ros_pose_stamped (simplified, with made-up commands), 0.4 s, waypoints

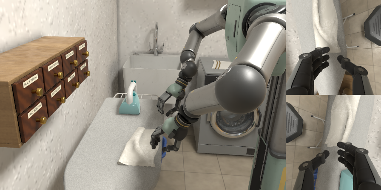R 374 -141 982, 46 28 -85, 82 23 52, 21, tips 0 -20 145, 23 19 146, 0 19 146, -23 19 146. L 381 167 980, 46 -28 -85, -82 23 -52, 20, tips 0 20 145, 23 -19 147, 0 -18 146, -23 -19 146. Camera 370 1085 1546, 8 -93 -37, -100 -10 1
right_pose: {position: {x: 0.3736, y: -0.1413, z: 0.9816}, orientation: {x: 0.565, y: 0.777, z: 0.256, w: 0.108}}
right_gripper: {position: 0.0210}
right_thumb: {thumb_x: 0.0000, thumb_y: -0.0200, thumb_z: 0.1452}
right_index: {index_x: 0.0230, index_y: 0.0189, index_z: 0.1464}
right_middle: {middle_x: 0.0000, middle_y: 0.0186, middle_z: 0.1464}
right_ring: {ring_x: -0.0230, ring_y: 0.0190, ring_z: 0.1463}
left_pose: {position: {x: 0.3815, y: 0.1670, z: 0.9798}, orientation: {x: -0.565, y: 0.777, z: -0.256, w: 0.108}}
left_gripper: {position: 0.0203}
left_thumb: {thumb_x: 0.0000, thumb_y: 0.0195, thumb_z: 0.1451}
left_index: {index_x: 0.0230, index_y: -0.0186, index_z: 0.1466}
left_middle: {middle_x: 0.0000, middle_y: -0.0184, middle_z: 0.1464}
left_ring: {ring_x: -0.0230, ring_y: -0.0187, ring_z: 0.1464}

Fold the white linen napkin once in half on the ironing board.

right_pose: {position: {x: 0.3724, y: -0.1415, z: 0.9833}, orientation: {x: 0.565, y: 0.778, z: 0.253, w: 0.104}}
right_gripper: {position: 0.0395}
right_thumb: {thumb_x: 0.0000, thumb_y: -0.0296, thumb_z: 0.1451}
right_index: {index_x: 0.0230, index_y: 0.0272, index_z: 0.1464}
right_middle: {middle_x: 0.0000, middle_y: 0.0278, middle_z: 0.1465}
right_ring: {ring_x: -0.0230, ring_y: 0.0280, ring_z: 0.1463}
left_pose: {position: {x: 0.3816, y: 0.1673, z: 0.9805}, orientation: {x: -0.565, y: 0.779, z: -0.251, w: 0.104}}
left_gripper: {position: 0.0399}
left_thumb: {thumb_x: 0.0000, thumb_y: 0.0290, thumb_z: 0.1451}
left_index: {index_x: 0.0230, index_y: -0.0274, index_z: 0.1466}
left_middle: {middle_x: 0.0000, middle_y: -0.0284, middle_z: 0.1464}
left_ring: {ring_x: -0.0230, ring_y: -0.0277, ring_z: 0.1464}
